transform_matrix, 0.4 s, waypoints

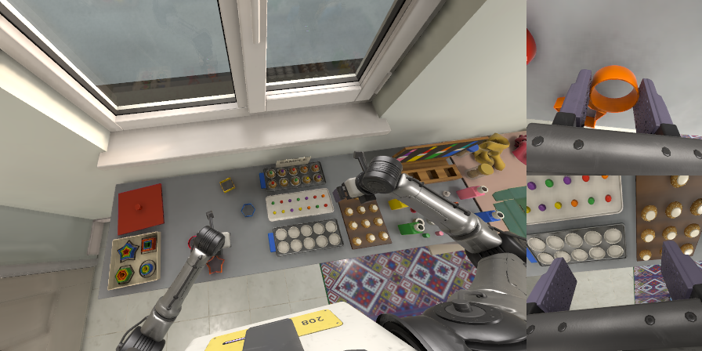R 320 -341 236, 0 0 -100, 0 -100 0, 94. L 265 151 51, 0 0 -100, -6 -100 0, 48. Head -12 69. Camera 215 -12 839, 36 -7 -93, -20 -98 0
right matrix: 1.000 0.000 0.001 0.320 0.000 -1.000 -0.001 -0.341 0.001 0.001 -1.000 0.236; gripper: 0.094
left matrix: 0.998 -0.061 -0.001 0.265 -0.061 -0.998 0.001 0.151 -0.001 -0.001 -1.000 0.051; gripper: 0.048
head: -0.202 1.200

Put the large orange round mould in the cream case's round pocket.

right matrix: 1.000 -0.001 0.000 0.320 -0.001 -1.000 -0.001 -0.340 0.000 0.001 -1.000 0.236
left matrix: 0.998 -0.061 -0.002 0.247 -0.061 -0.998 0.003 0.297 -0.002 -0.002 -1.000 0.068; gripper: 0.044
head: -0.204 1.200
